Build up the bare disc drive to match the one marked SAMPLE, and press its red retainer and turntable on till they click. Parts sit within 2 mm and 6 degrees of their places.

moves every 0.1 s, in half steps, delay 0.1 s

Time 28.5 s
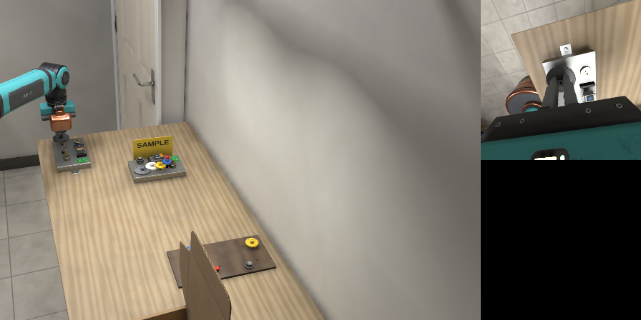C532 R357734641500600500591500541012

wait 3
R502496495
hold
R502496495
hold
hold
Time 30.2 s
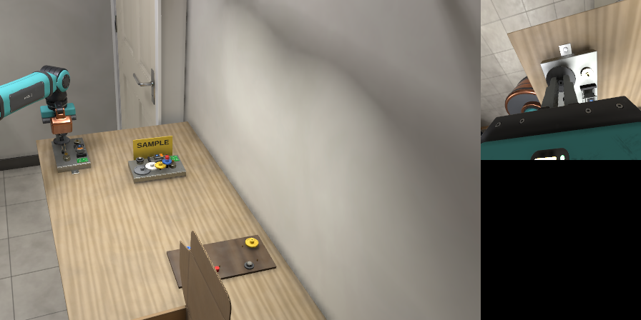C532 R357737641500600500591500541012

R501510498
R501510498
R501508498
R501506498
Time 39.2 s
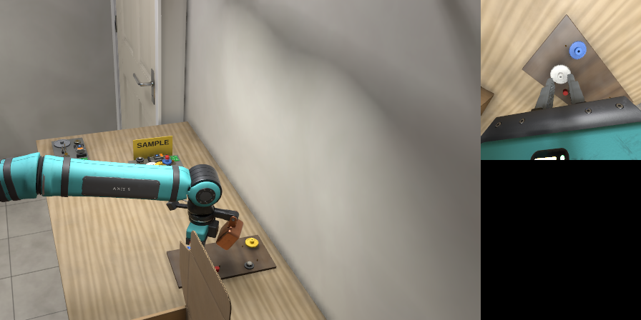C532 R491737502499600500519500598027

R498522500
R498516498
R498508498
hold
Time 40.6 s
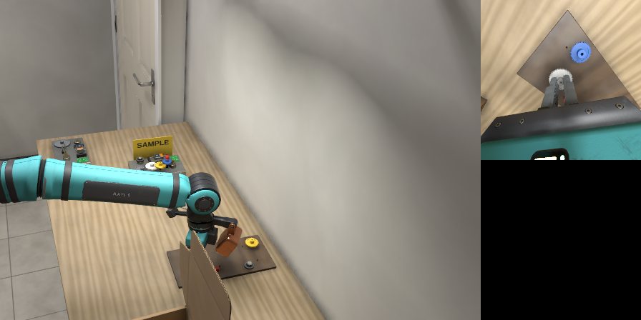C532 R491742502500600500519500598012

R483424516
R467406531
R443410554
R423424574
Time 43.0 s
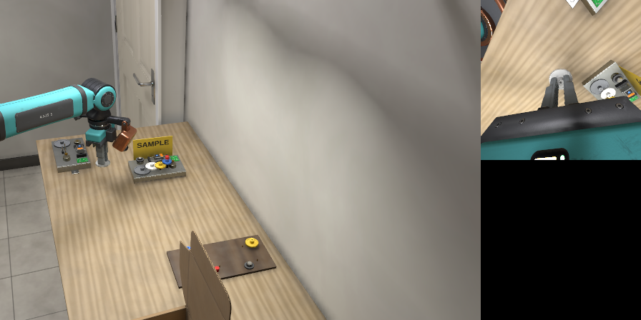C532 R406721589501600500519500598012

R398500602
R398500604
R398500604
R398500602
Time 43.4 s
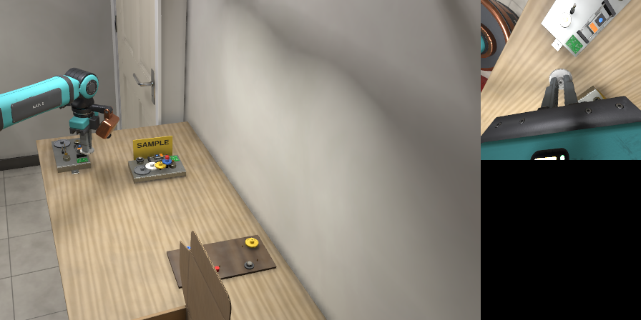C532 R389722607501600500519500598012

R398502602
R400508601
R405516596
R415526586
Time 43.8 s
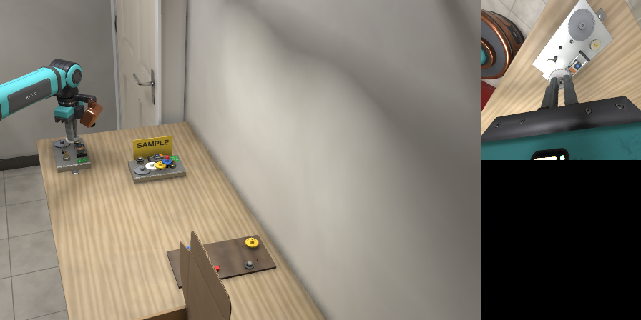C532 R372723624501600500519500598012

R440534559
R466536533
R486530513
R496520503
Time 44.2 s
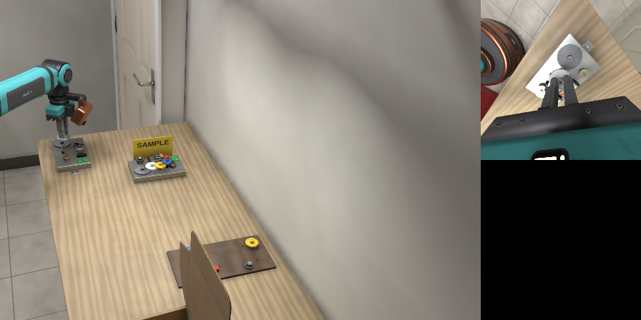C532 R362728634500600500519500598012

R500510500
R500504498
hold
hold
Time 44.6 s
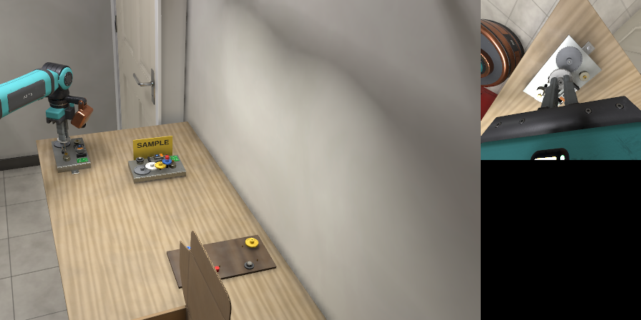C532 R362731634500600500519500598012

hold
hold
hold
R501496496
R503496493
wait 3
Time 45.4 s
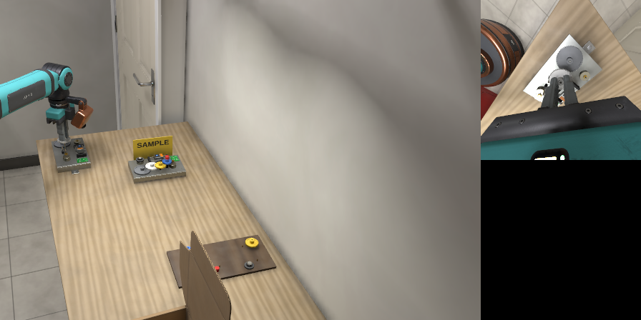C532 R362731634500600500519500598012

hold
R500500498
R500504498
R500506498
R500508498
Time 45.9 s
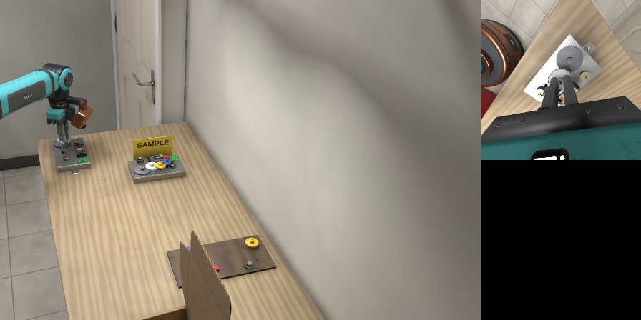C532 R362731634500600500519500598012

R500508498
R502510498
R501510496
R501512496
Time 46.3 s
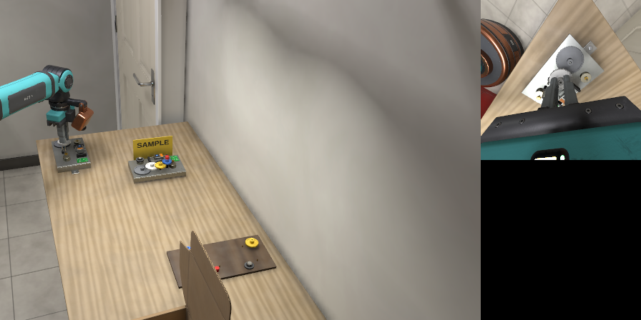C532 R362733634500600500519500598012

R500510498
R500510498
R500510498
R500510498
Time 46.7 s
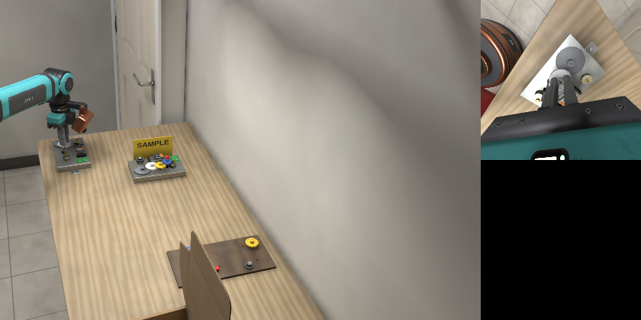C532 R362735634500600500519500598012

R500510498
R502508498
R502506498
hold
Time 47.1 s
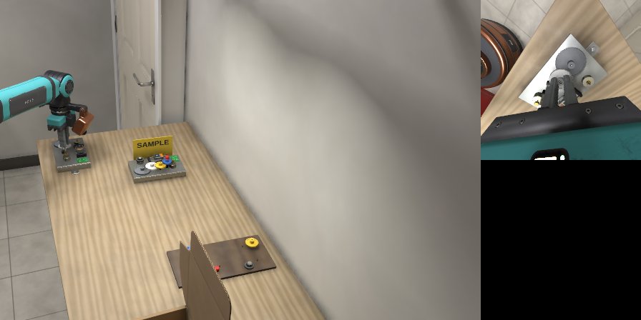C532 R362737634500600500519500598012

hold
hold
R500498498500500500510
R500496498500500500507
hold
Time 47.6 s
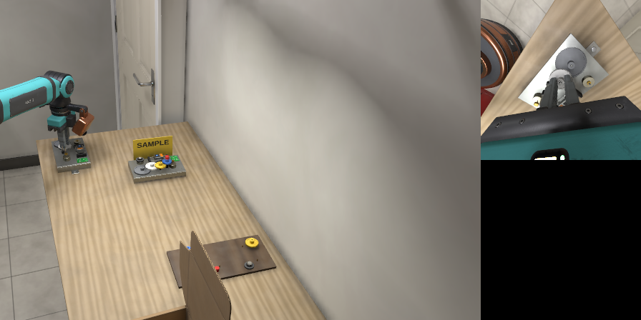C532 R362738634500600500519500598022

hold
R499496496
hold
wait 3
R499478496
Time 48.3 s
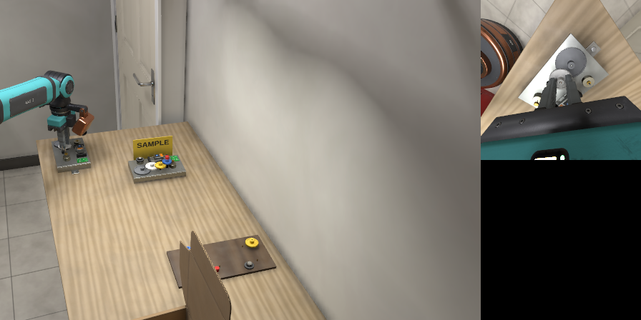C532 R362738634500600500519500598019

R505460495
R523438481500500498500
R548432466499500496500
R577444446499500494500
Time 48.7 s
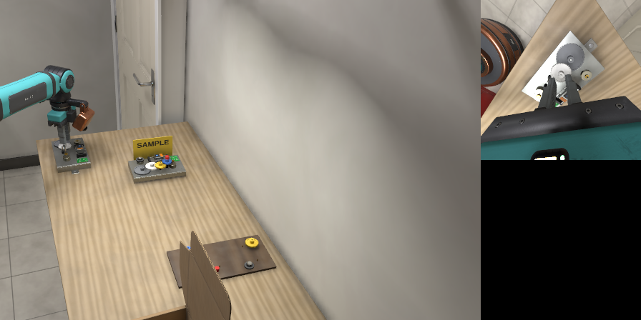C532 R364731633500600500519500598019

R599462433498500492500
R612478425498500490500
R615486422498500490507
R617492422498500488500
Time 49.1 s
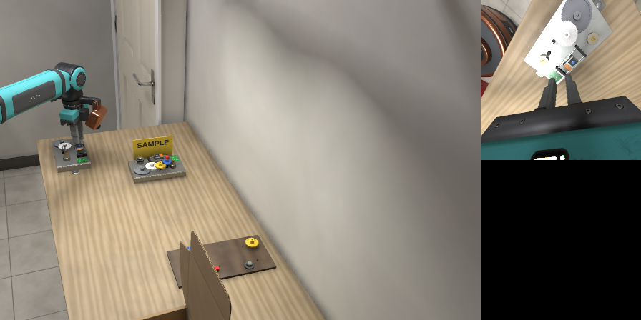C532 R380725622504600499519500598019

R619496421498500488500
R619498419498500488500
R620496419498498488500
R619496419497500486500
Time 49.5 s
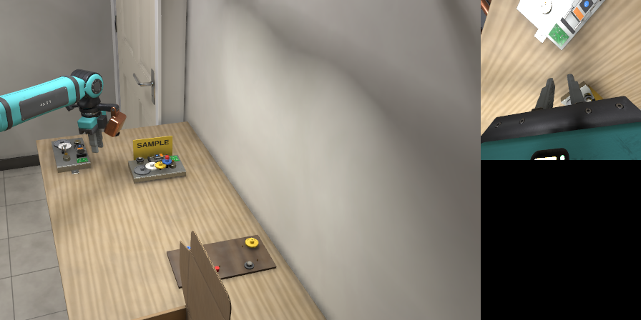C532 R400725609510599498519500598026

R619498420497500486500
R619498420497500486500
R621498419497500486500
R621498419497500486500
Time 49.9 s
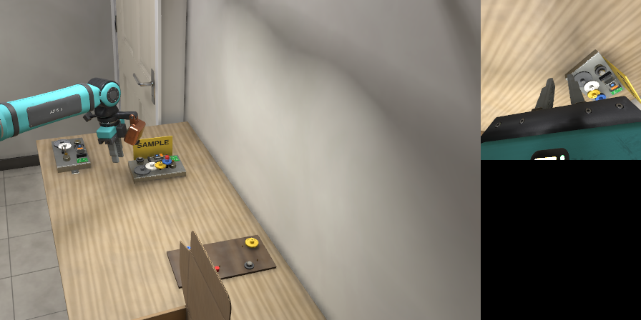C532 R420725596517599497519500598026

R619498420497500486500
R619496420497500486500
R619496420497500486500
R621496419497500486500
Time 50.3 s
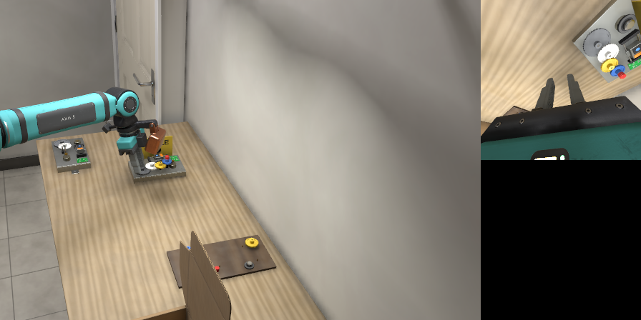C532 R440725583523597495519500598026

R619498420497500486500
R619498422497500486500
R619498422497500486500
R619498422497500486500
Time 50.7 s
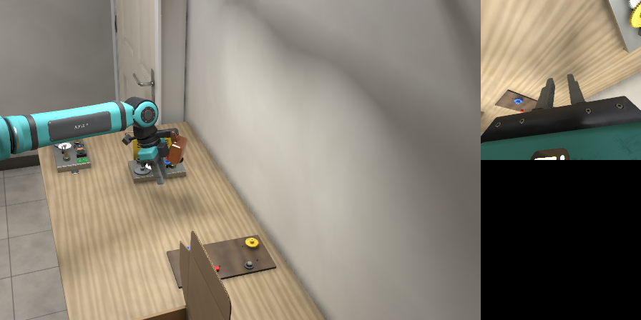C532 R460724570530595494519500598026

R619496420498500488500
R619496420498500488500
R619496422497500486500
R619498422497500486500
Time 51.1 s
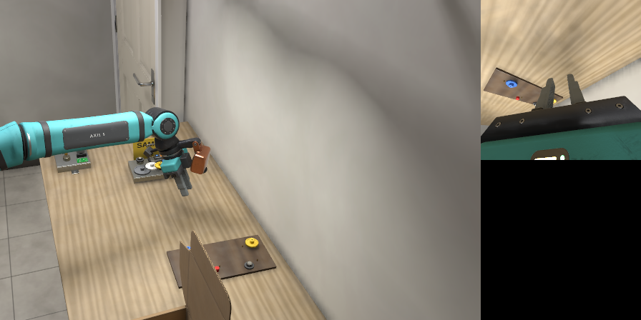C532 R480724557536593493519500598026

R617496422497500486500
R617498422498500488500
R617500422498500488500
R617506422498500488500
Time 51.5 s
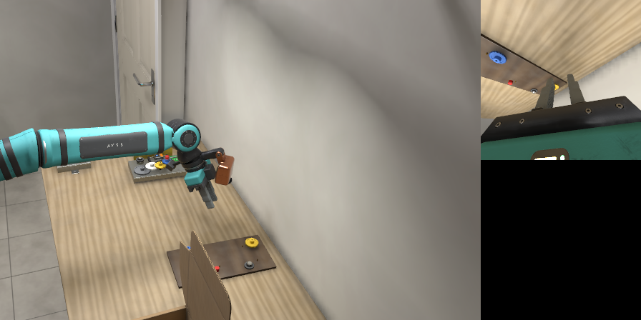C532 R500724544542590492519500598026

R616514425498500488500
R605528431496500491500
R589540442496500491500
R558546462
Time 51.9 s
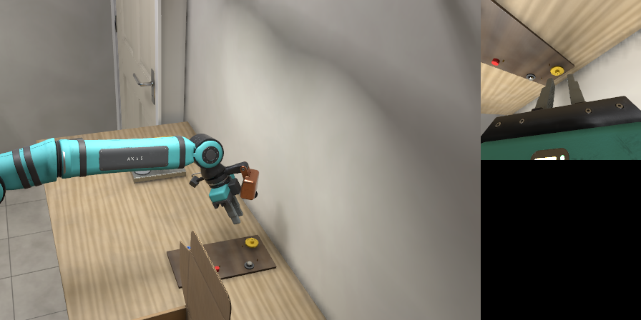C532 R519727532546588491519500598026

R529542480499500494500
R509530494
R502520500
hold
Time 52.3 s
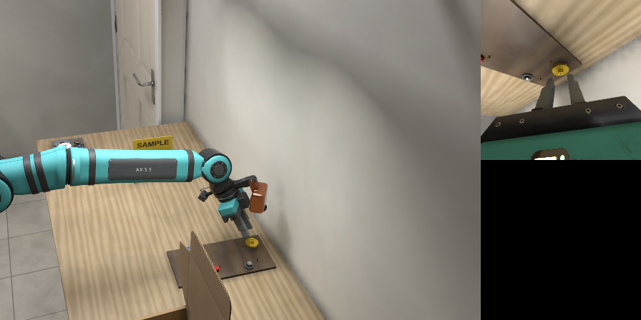C532 R525734528549587490519500598026

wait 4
R496498501
R494498503
hold
R494496503
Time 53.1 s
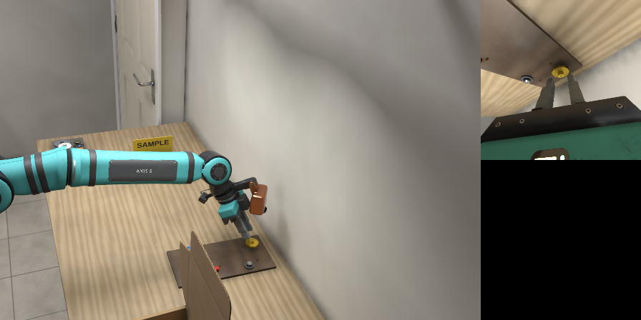C532 R525735528549587490519500598026

R496496501
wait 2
R504506499
R512514498
R518522497
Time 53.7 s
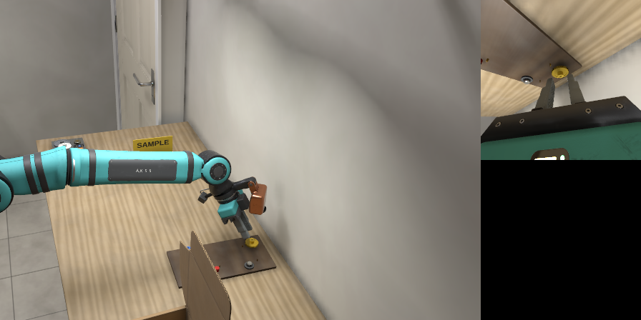C532 R525736528549587490519500598026

R517522495
R511516496
R507512497
R504506499
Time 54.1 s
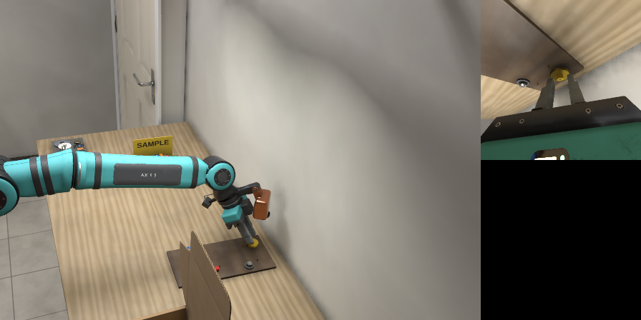C532 R528740528549587490519500598026

R502504500
hold
R498498500500500500474
hold
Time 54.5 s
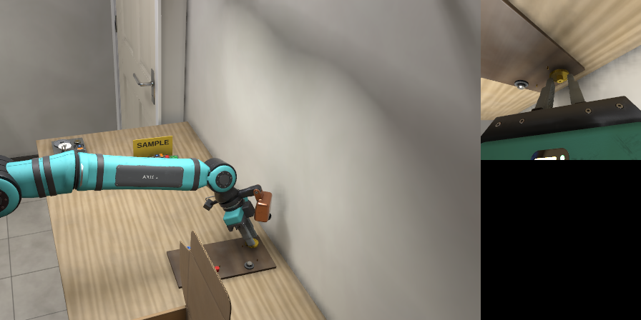C532 R529741528549587490519500598026

hold
hold
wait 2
R498478498
R494456501
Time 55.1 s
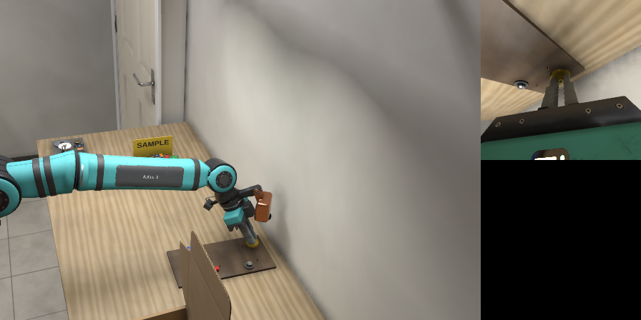C532 R529741528549587490519500598012

R483424507
R465402519
R438402537
R412414552
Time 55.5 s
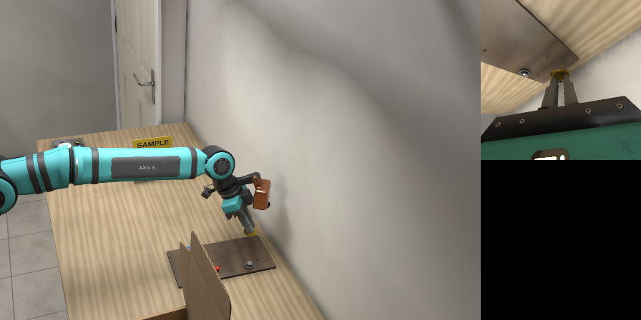C532 R526729529549587490519500598012

R392440564
R383462568
R379478570
R375488571
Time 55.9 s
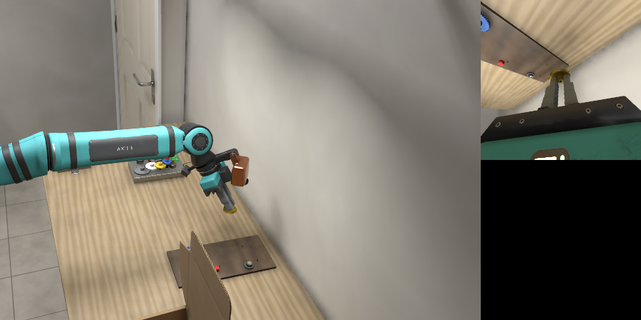C532 R509720540549586490519500598012

R376494573
R374496574
R376498573
R375498571
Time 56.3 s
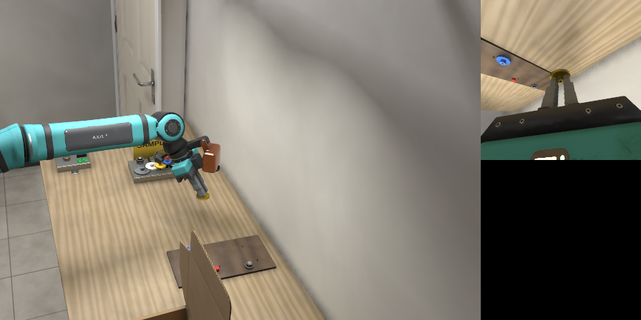C532 R488719552549586490519500598012

R375498571
R375498571
R376498573
R376498573
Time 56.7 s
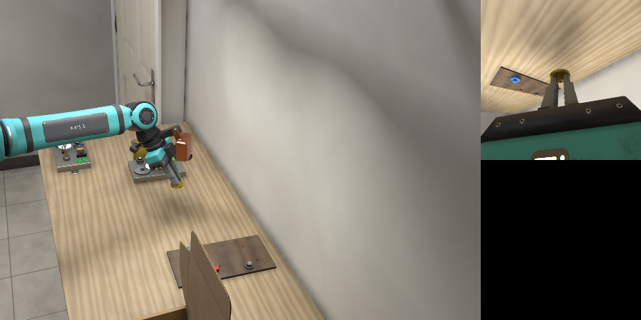C532 R467719564549586490519500598012

R376498573
R375498571
R375498571
R375498571
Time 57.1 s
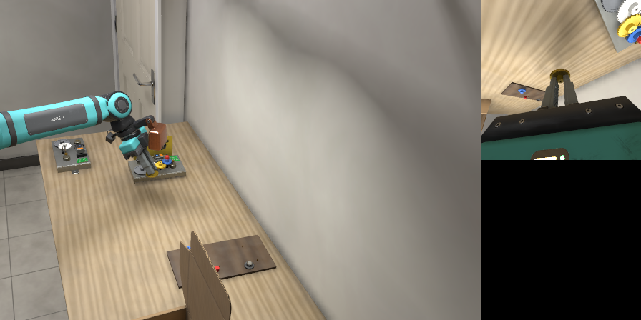C532 R447719577550586490519500598012

R378498573
R378498573
R378498573
R375498571
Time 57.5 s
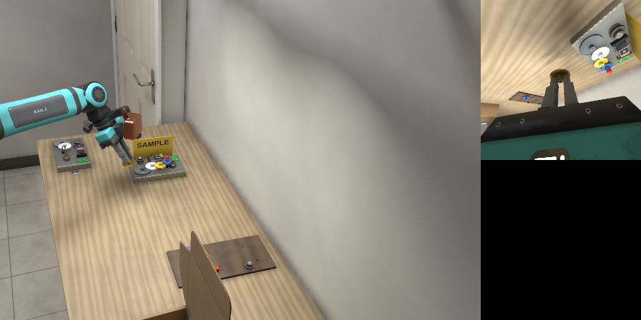C532 R426719589550586490519500598012

R375498571
R377498571
R377498571
R377498571
